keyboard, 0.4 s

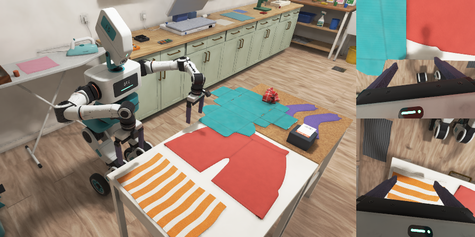R -200 854 874, 0 100 0, 59 0 81, 128. L 130 891 1256, 0 100 0, -58 0 -81, 128. Base. Camera 1099, 2 59 81, 100 -3 0

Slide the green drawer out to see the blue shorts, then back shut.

L> s1 B -96 3 -4.2
